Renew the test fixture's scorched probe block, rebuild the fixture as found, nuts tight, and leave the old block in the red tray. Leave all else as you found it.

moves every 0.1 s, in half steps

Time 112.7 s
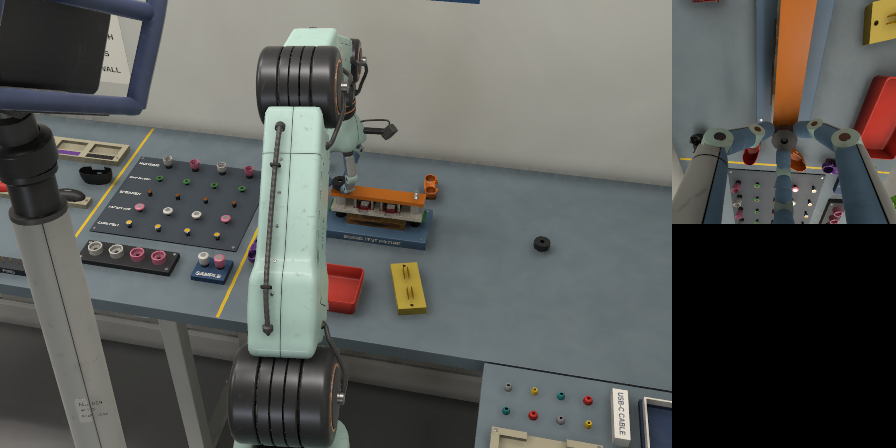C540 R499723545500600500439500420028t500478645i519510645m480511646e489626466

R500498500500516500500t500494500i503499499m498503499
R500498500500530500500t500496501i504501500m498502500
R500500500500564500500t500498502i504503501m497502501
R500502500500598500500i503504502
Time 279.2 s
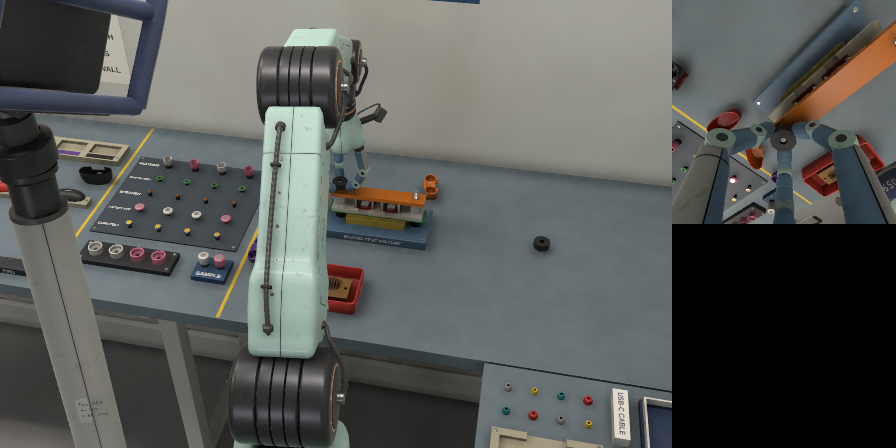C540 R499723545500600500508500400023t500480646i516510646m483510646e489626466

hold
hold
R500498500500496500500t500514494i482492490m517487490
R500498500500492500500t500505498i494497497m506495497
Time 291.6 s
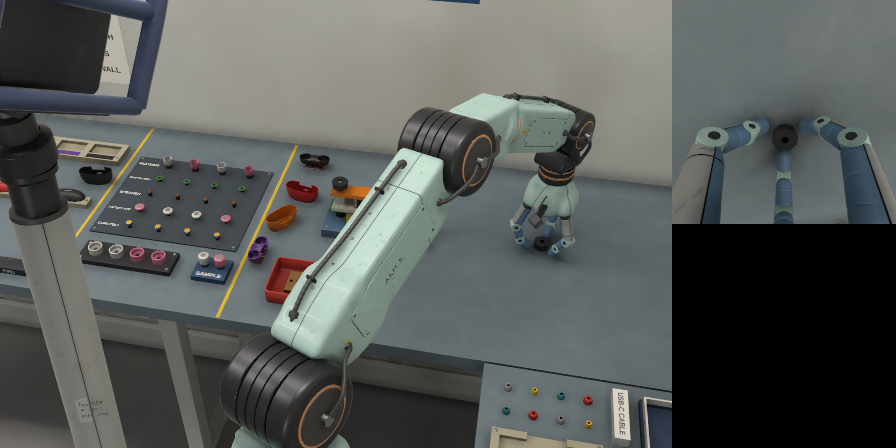C540 R592744525500600500448500585040t500472647i524514646m475514646e536651465

R500502500
hold
hold
Rt500505500i497498500m504498500
hold
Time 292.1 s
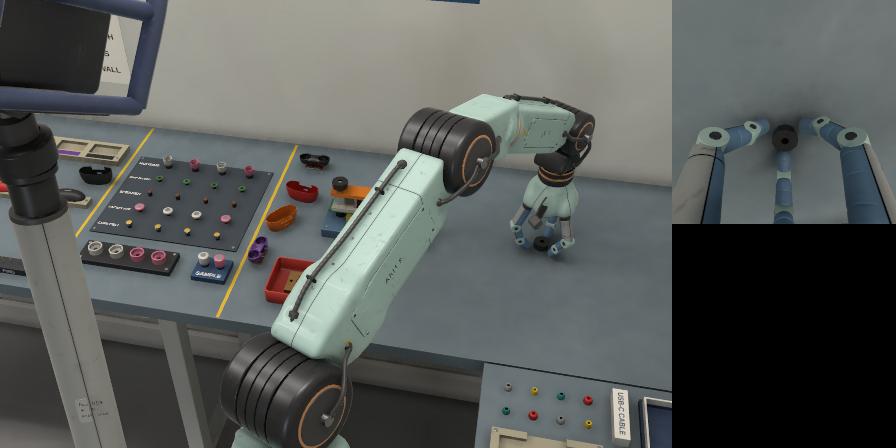C540 R592744525500600500448500585037t500474647i523514646m477513646e536651465

Rt500505500i497498500m504498500
Rt500505500i497498500m504498500
Rt500505500i497498500m504498500
Rt500505500i497498500m504498500
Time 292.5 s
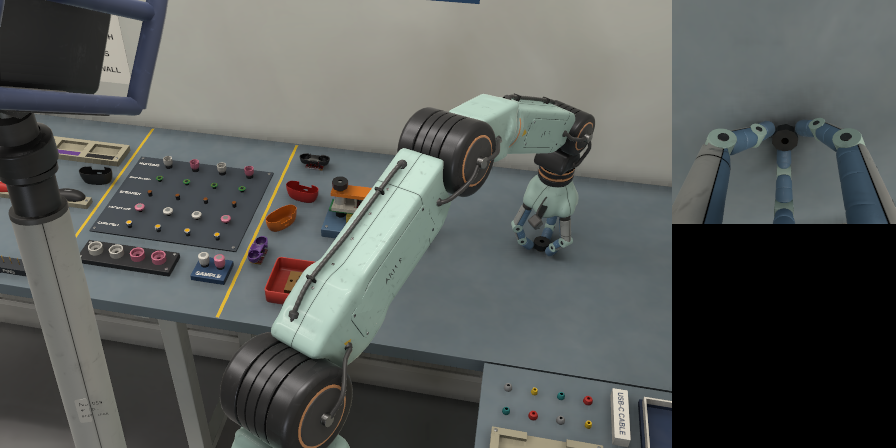C540 R592744525500600500448500585027t500480647i520512646m481511647e536651465

Rt500505500i496498500m504498500
Rt500502499i498499499m502498499
Rt500505497i494496497m507496496
Rt500506496i492495496m509495495
R500498500
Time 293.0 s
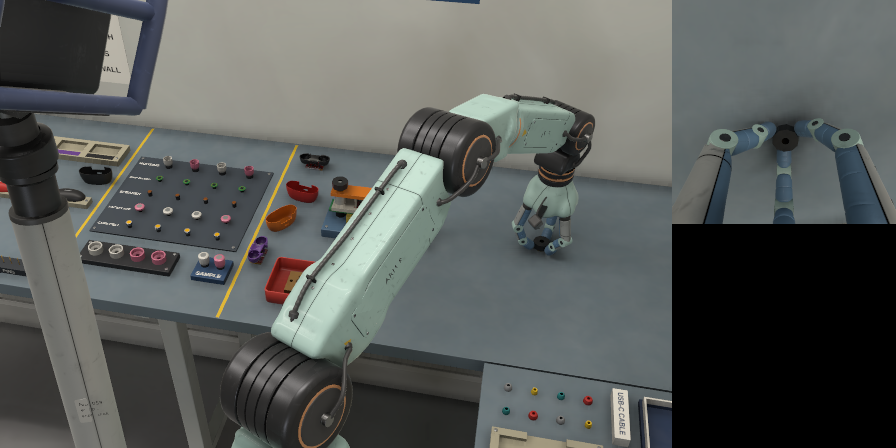C540 R592744525500600500448500585025t500481646i519511646m482510646e536651465

R500486500m507496497
R500468500t500506498
R500438500
R495414503500496500500
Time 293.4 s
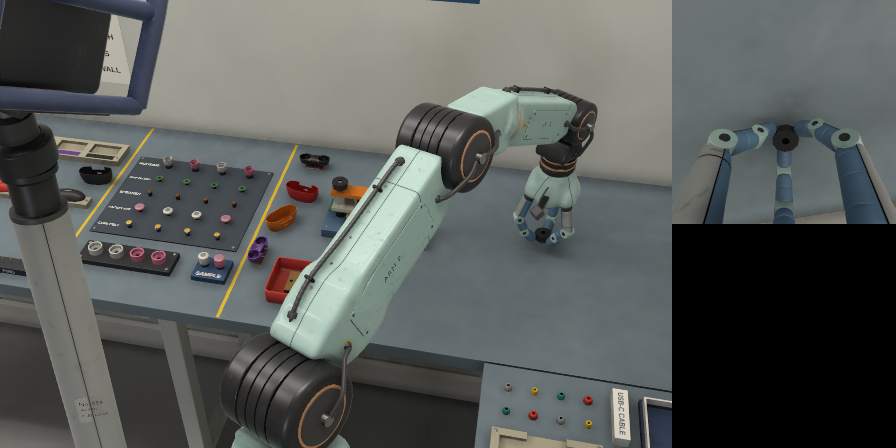C540 R592736525500600500448500585024t500482646i519511646m482510646e535647464

R469416508500478500500
R441432513499456502500
R421450518499430502500
R409466521500408500500
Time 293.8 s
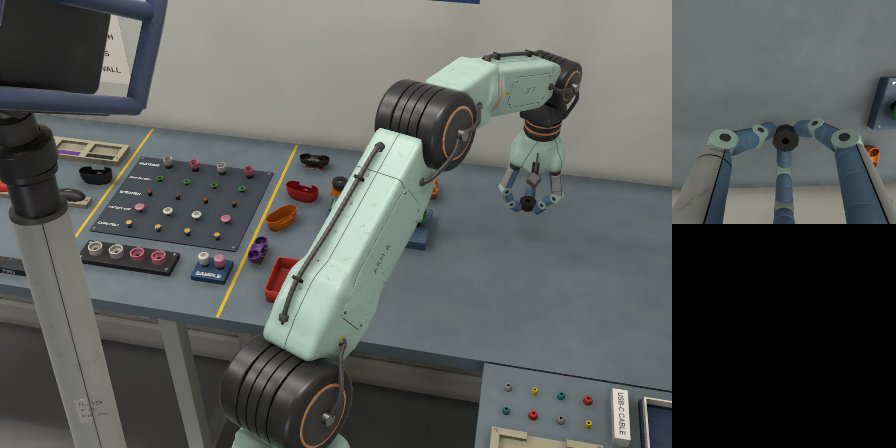C540 R580721527500600500423500564024t500482646i519511646m482510646e527637462

R405474524500400500500
R403480524498400499500
R403486522498398501500
R403488522499398502500
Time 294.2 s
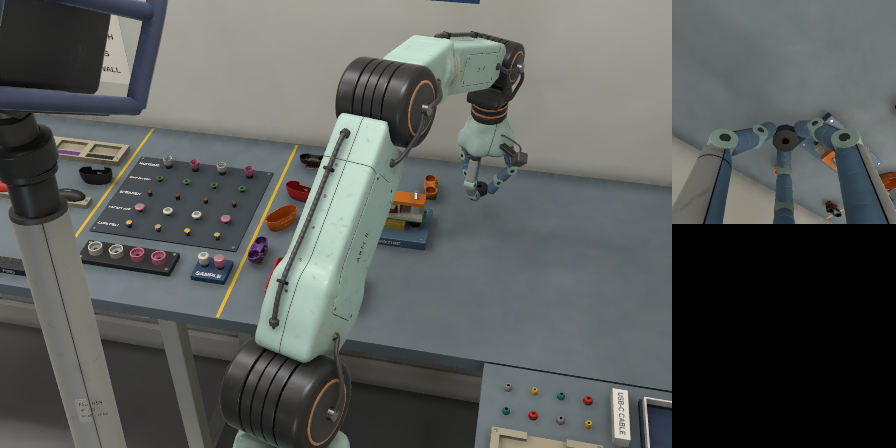C540 R559716532500600500400500493024t500482646i519511646m482510646e515629462

R403490524499398502500
R405494522499402502500
R418500520499422502500
R436504516502444501500
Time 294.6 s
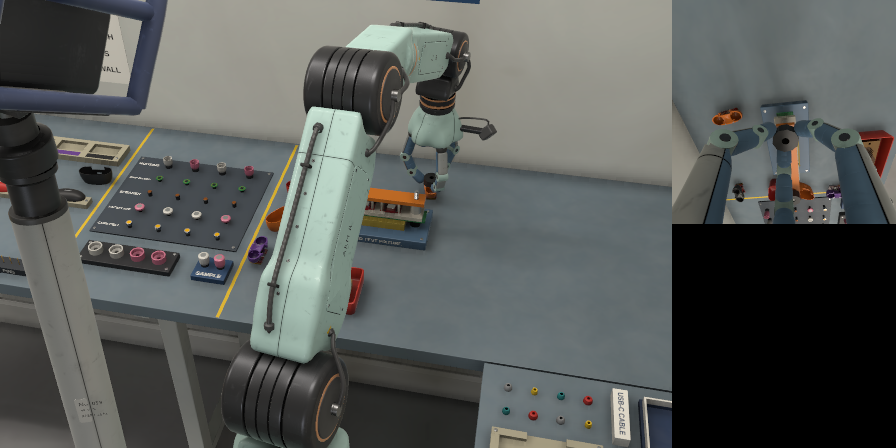C540 R538715537500600499429500429024t500482646i519511646m482510646e505625462

R464512509502470501500
R489516501
R502514501499500502500
R502506501
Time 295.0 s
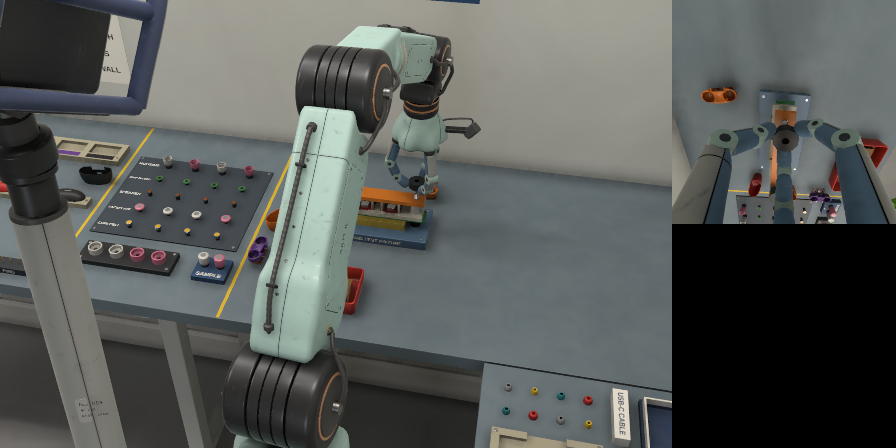C540 R534718538500600500440500420024t500482646i519511646m482510646e503625463

hold
hold
R500504500
R499506502
R499508502
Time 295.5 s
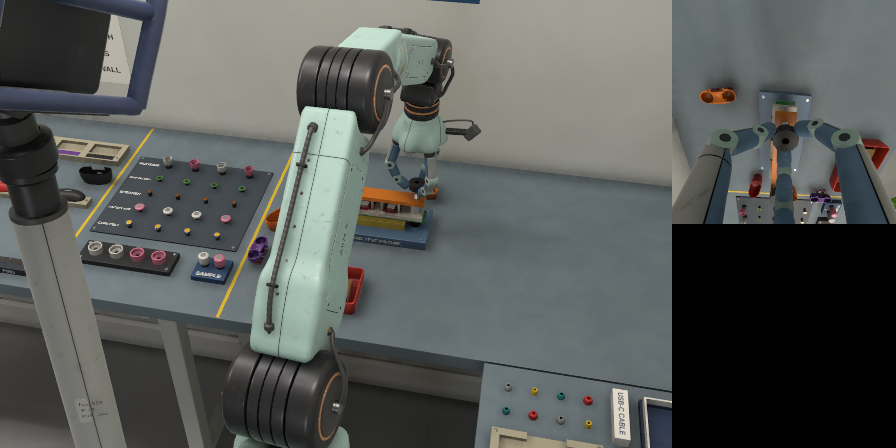C540 R534719538500600500439500420024t500482646i519511646m482510646e503625463

R500510500i491497497
R501514498
R500516500
R499512502
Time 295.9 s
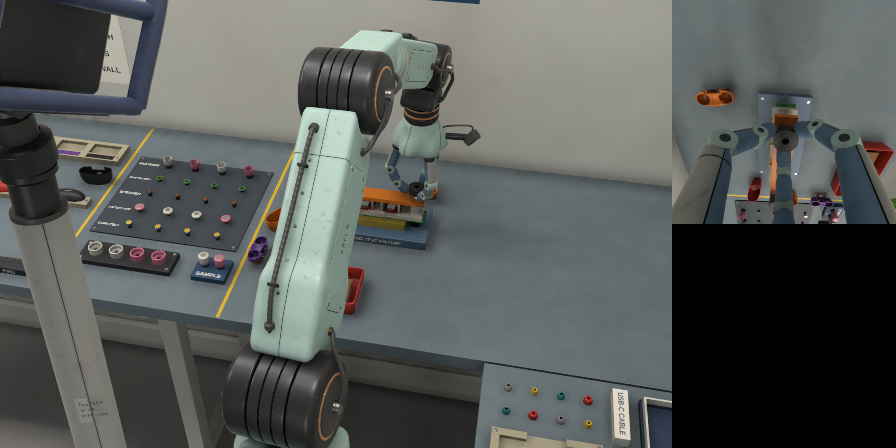C540 R534722538500600500439500421024t500482646i518512646m482510646e504626464

R500508500
Rt500505498i492495496m508497497
hold
hold
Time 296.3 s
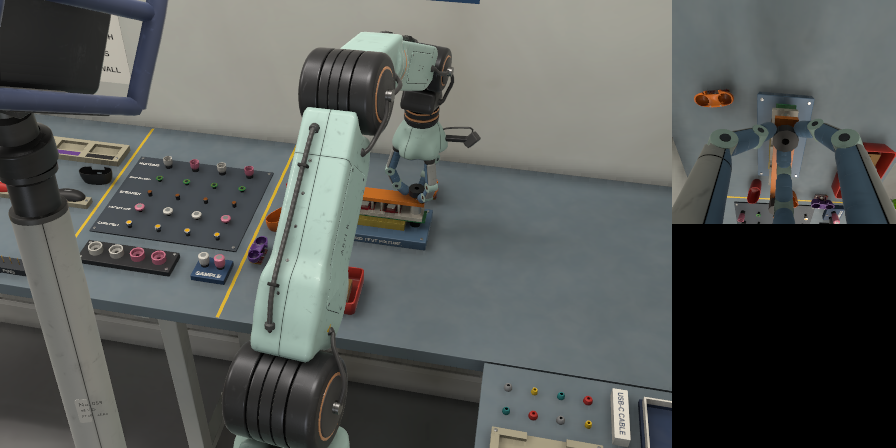C540 R534722538500600500439500421024t500482646i519511646m482510646e504626464

R498502499500550500500t500508497i489494495m512494495
R498502499500600500500t500510496i487493494m514493494
R498502499500616500500t500510495i485493493
R500502500498618499500i486494493m512493494
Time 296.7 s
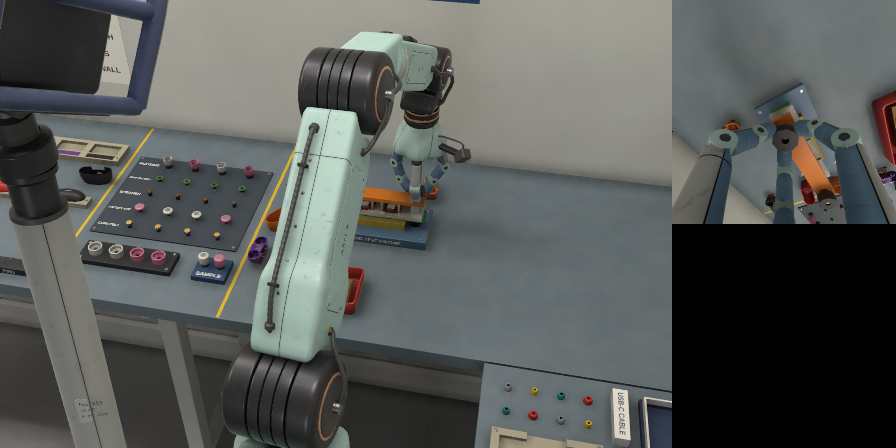C540 R534722538500600500402500479024t500482646i519510646m483510646e504626464

R498502501498620499500t500509496i486495494m510494495
R498502501500618500500
R498502501500618500500t500512495i483494492m513492493
R498502501500618500500t500514494i482493491m515492492
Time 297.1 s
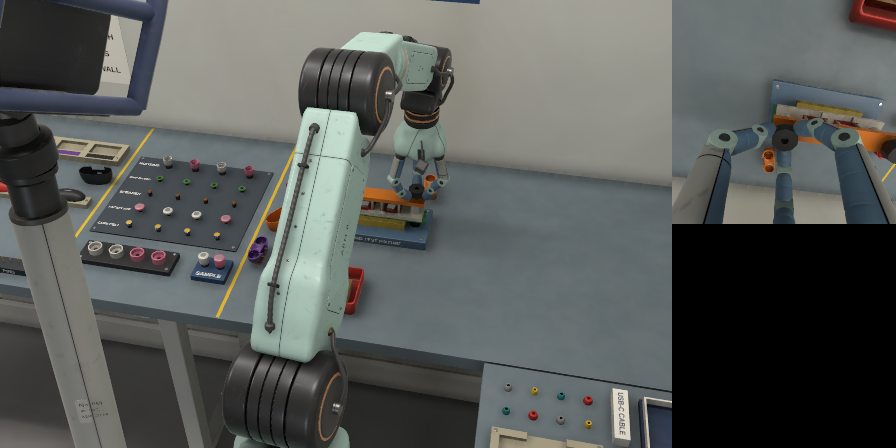C540 R534722538500600500422500562023t500481646i519510646m483509646e504626464

R498502501500618500500
R499502504500620500500
R499500504500618500500
R499500504501618498500
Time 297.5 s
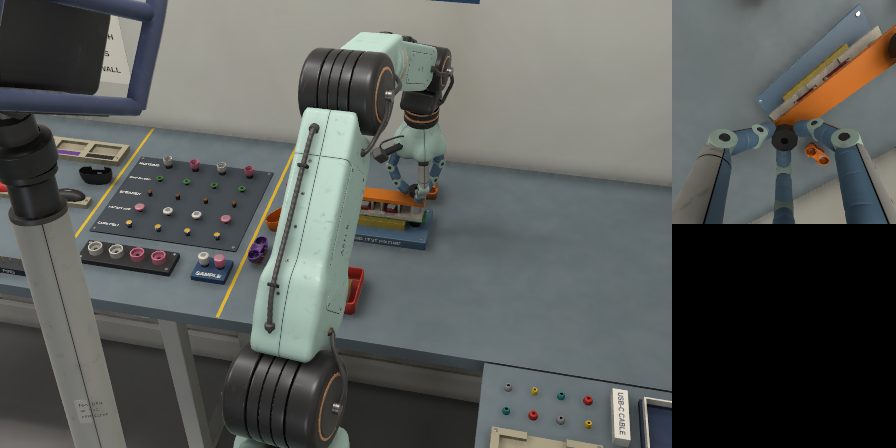C540 R534722537500600500500500600023t500481646i519510645m483509646e504626464

R499502504501620498500
R499500504502618501500
R499500504502618501500
R501500504500618500500
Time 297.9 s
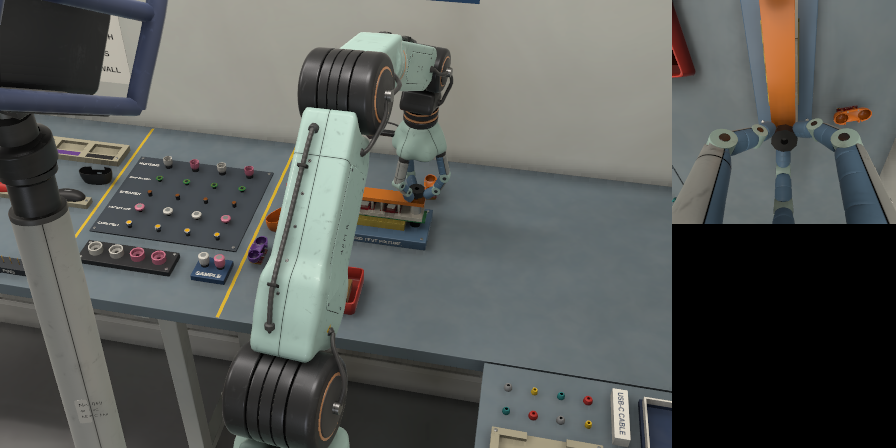C540 R534722537500600500578500563023t500481646i518510645m483509646e504626464

R501500504500618500500
R501500504501618498500
R501500502501620498500
R501500502502618499500
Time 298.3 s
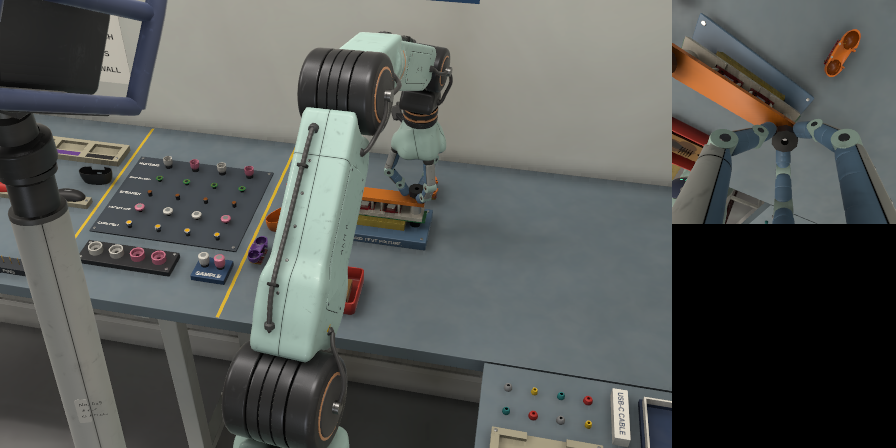C540 R533722538500600499598500478023t500482646i518510645m482509646e504626464

R501500502502618499500i485492493
R501500502501620498500
R502500501500616500500
R502500501500616500500t500511495i486493493m515493493
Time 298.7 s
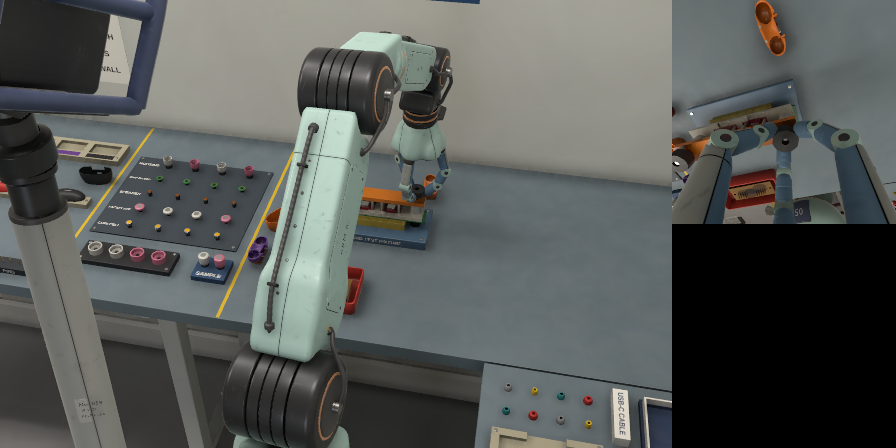C540 R533722538500600500543500410023t500482646i518511646m482510646e504626464

R502500501500618500500t500510495m514493493
R502500501501610498500i487494494m513494494
R500500500501568498500t500509496
R500500500t500510496m514493494
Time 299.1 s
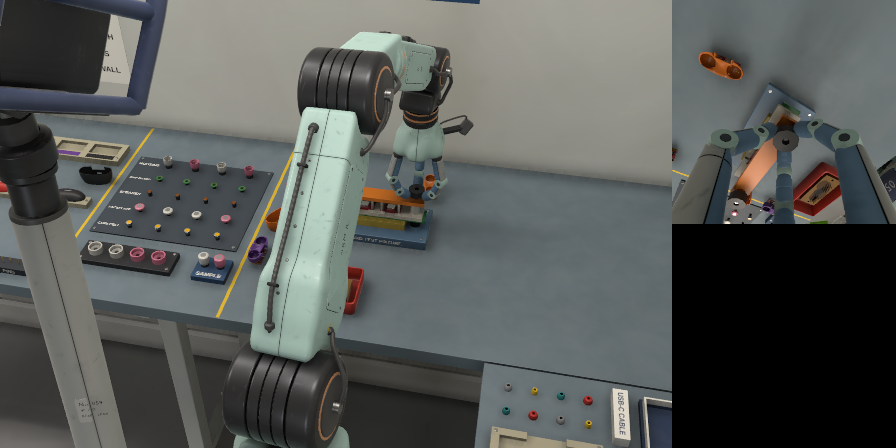C540 R534722538500600500481500402023t500482646i518511646m483510646e504626464

Rt500510495i485493493m514492493
hold
Rt500508496i489495495m511494495
R500500500500498500500t500503499i496498499m504498499
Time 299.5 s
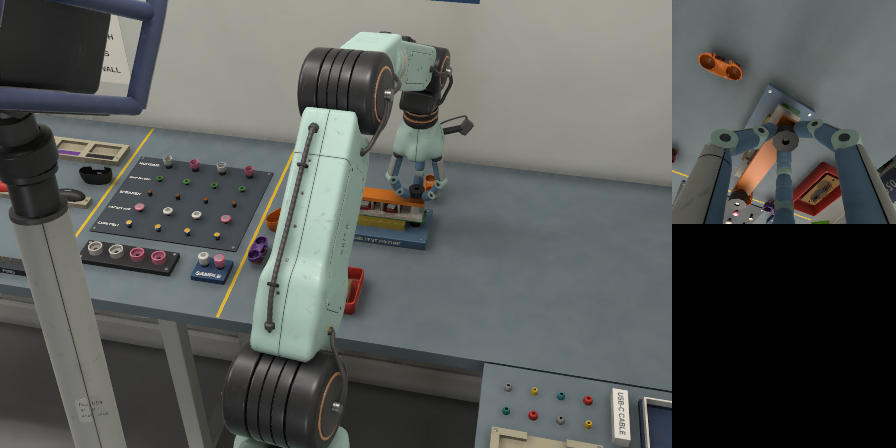C540 R534722538500600500481500402024t500482646i518511646m482510646e504626464

R500500500500494500500t500499500i501500500m499501500
R500500500500486500500t500497500i503501500m497502500
R500500500500470500500t500495500i504502500m496503500
R501500498500436500500t500491500i506503500m495504500
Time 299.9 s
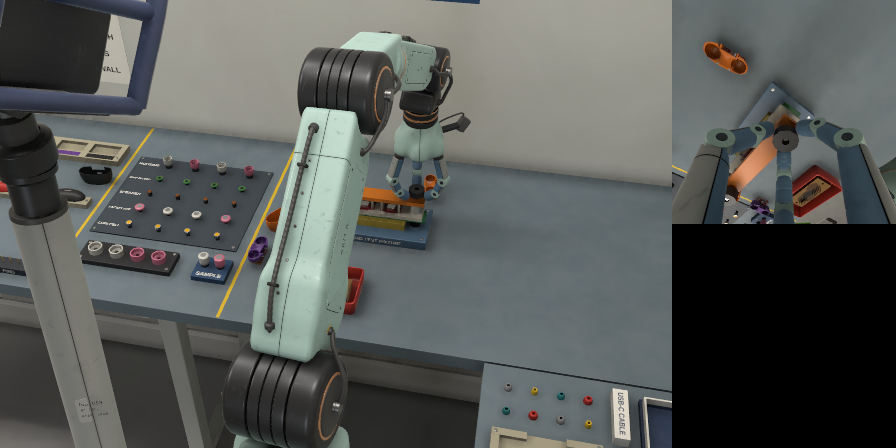C540 R534722538500600500500500400032t500478646i522513646m479512646e504626464

R501500498500402500500t500493500i503502500m497502500
R500500500499388502500t500496500
R500500500499384502500
R500500500500384500500
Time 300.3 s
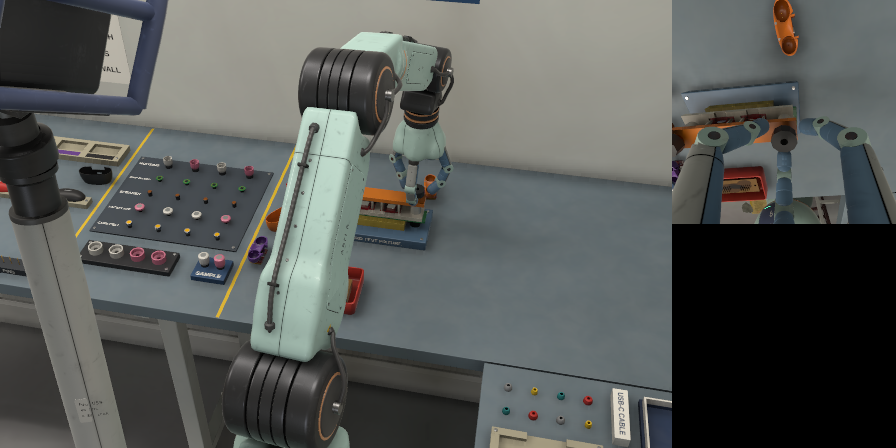C540 R534722538500600500575500434039t500472646i524514646m477514646e504626464

R500500500500384500500
R500500500500384500500
R501500498500384500500
R501500498500384500500
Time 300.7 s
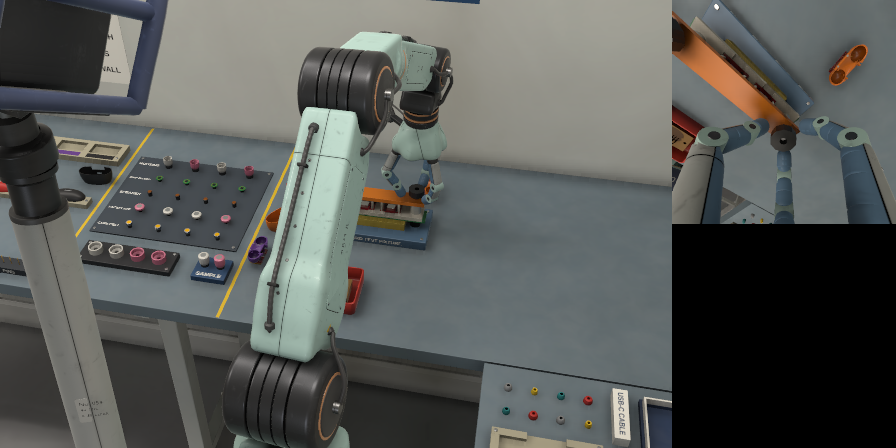C540 R534722538500600500599500516039t500472646i524514646m477514646e504626464

R500500500500386500500
R500500500500386500500
R500500500499384502500
R500500500499384502500
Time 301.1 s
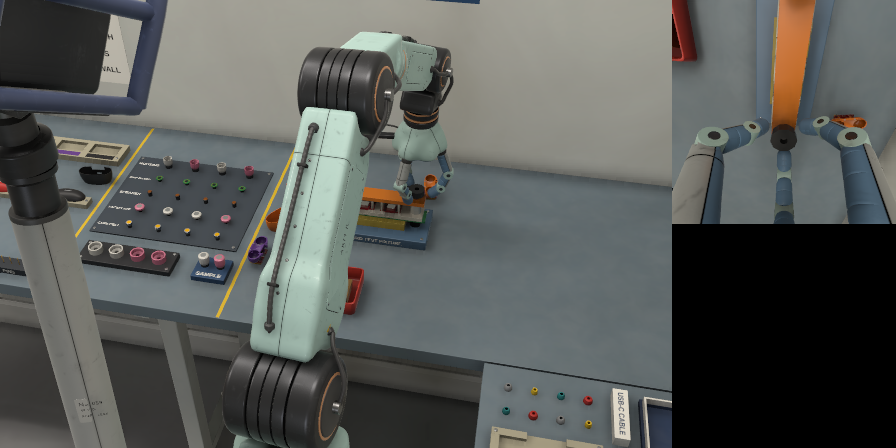C540 R534722538500600500550500586039t500472646i524514646m477514646e504626464

R500502500500384500500
R500500500500386500500
R500500500500386500500
R500500500500384500500
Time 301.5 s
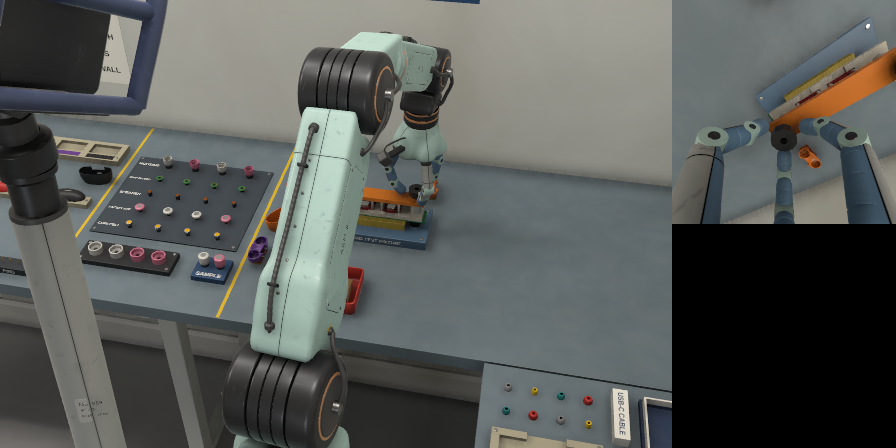C540 R534723538500600500465500594039t500472646i524514646m477514646e504626464

R500500500500386500500
R500500500500386500500
R500500500500386500500
R500500500500386500500
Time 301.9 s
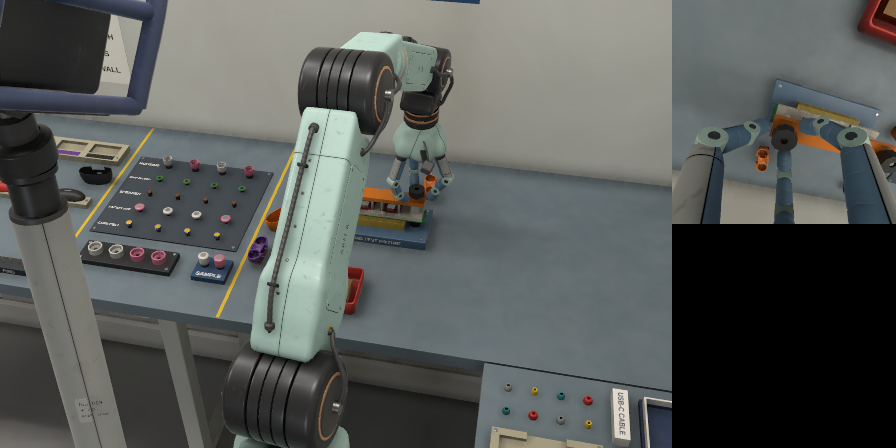C540 R534723538500600500406500534039t500472646i524514646m477514646e504626464

R500500500500384500500
R500500500500384500500
R500500500500384500500
R500500500500386500500
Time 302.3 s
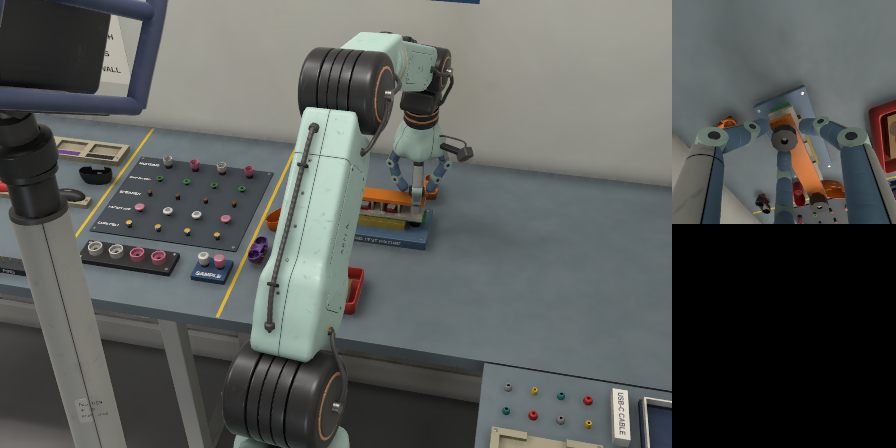C540 R534723538500600500414500449039t500472646i524514646m477514646e504626464

R500500500500392500500
R500500500500432500500
hold
R500500500500498500500
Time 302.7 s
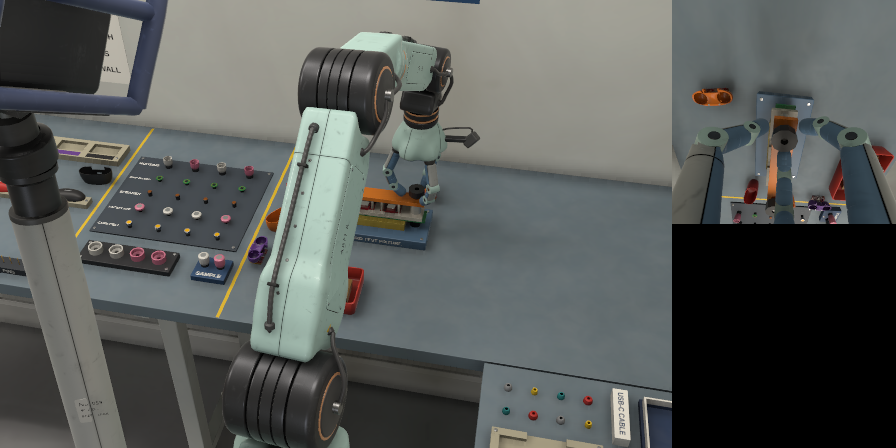C540 R534723538500600500442500419039t500472646i524514646m477514646e504626464

hold
Rt500504500i497498500m504498500
hold
R500500500500502500500t500504500m504498500
R500500500500504500500t500504500i497498500m504497500
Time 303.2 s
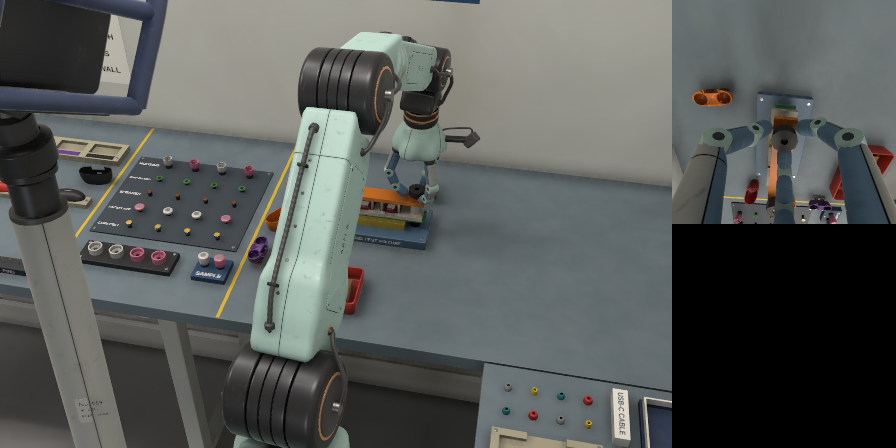C540 R534723538500600500441500420031t500477646i521512646m480512646e504626464

R500500500500508500500t500504500i497498500
R500500500500516500500m500499500
R500500500500532500500t500502499i497498499m504497498
R500500500500566500500t500510495i487493493m515491492
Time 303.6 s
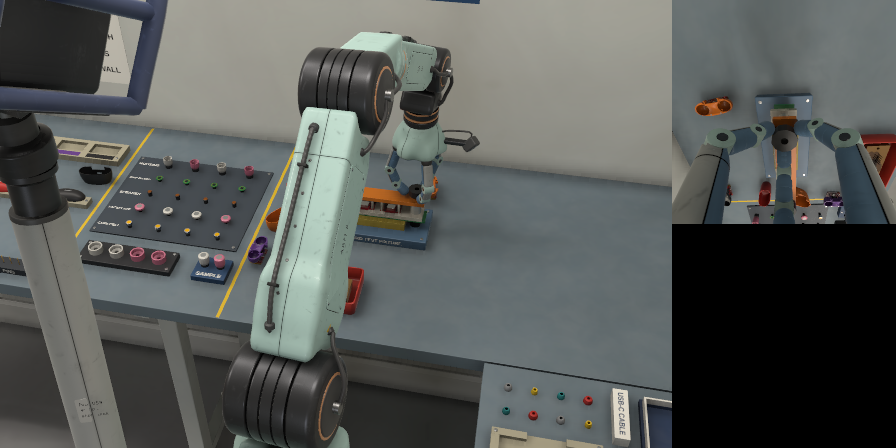C540 R534723538500600500426500433026t500479646i520510646m482511646e504626464

R500500500500598500500t500516492i480489488m522487487
R500500500500612500500t500518491i477489486m523486485
R500498500500616500500t500521488i472487482m527484481
R500498500500616500500t500524486i469485479m530482478
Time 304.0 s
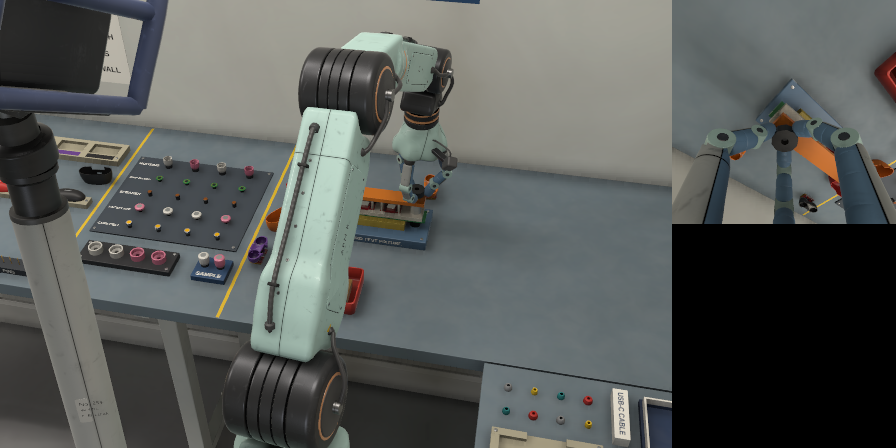C540 R534723538500600500401500511022t500482645i518509645m484510645e504626464

R500498500500614500500t500526484i466484475m533481474
R498498499500616500500t500526484
R498498499498616499500
R499498502498616499500i466484475m534481473
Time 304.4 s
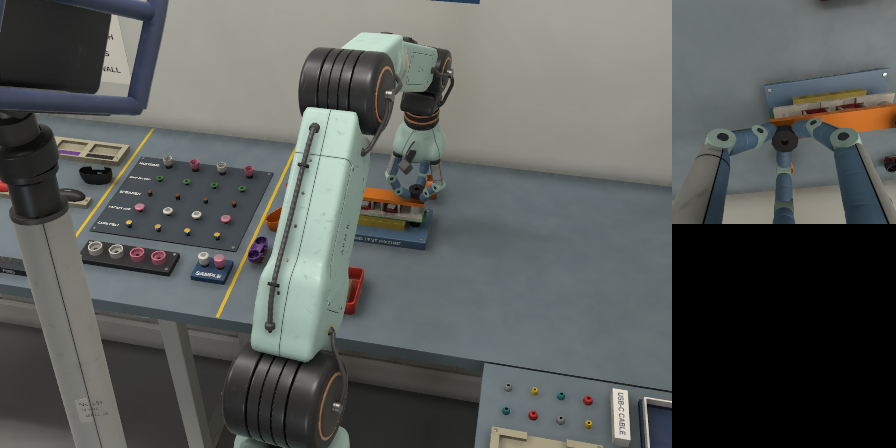C540 R534723537500600500445500584022t500482645i518508645m484509645e504626464

R499498502501616498500
R499498502501614498500
R499498502500616500500
R499498502502614501500
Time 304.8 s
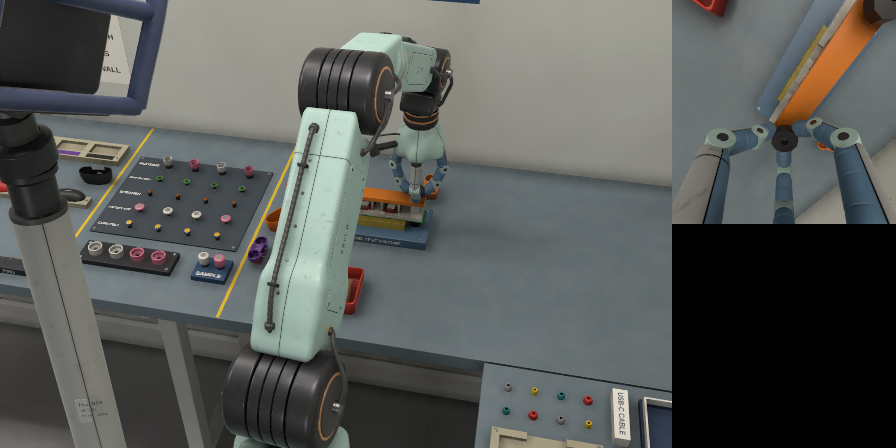C540 R534723537500600500530500596022t500482645i518508645m484509645e504626464

R499498502502616501500i465485475m533481474
R499498502500614500500
R499498502500614500500
R501498502500616500500
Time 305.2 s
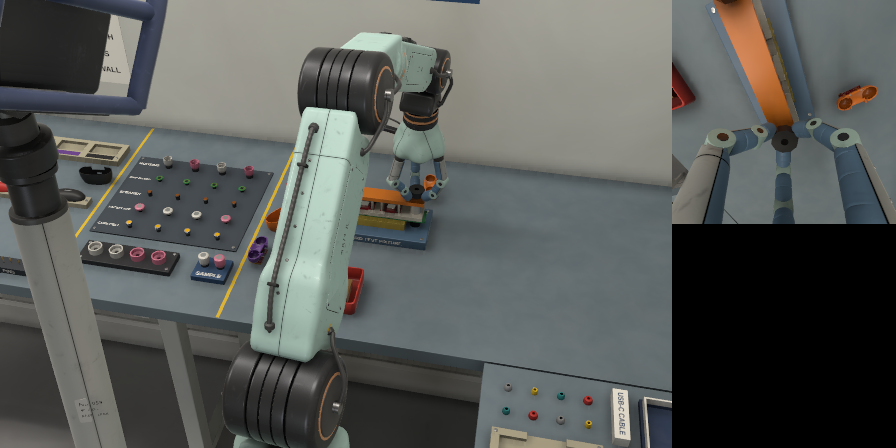C540 R534723537500600500592500539022t500482645i518509645m483509645e504626464

R501498502500614500500
R501498502501616498500i466485476m534482474
R502498501501614498500
R502498501500614500500
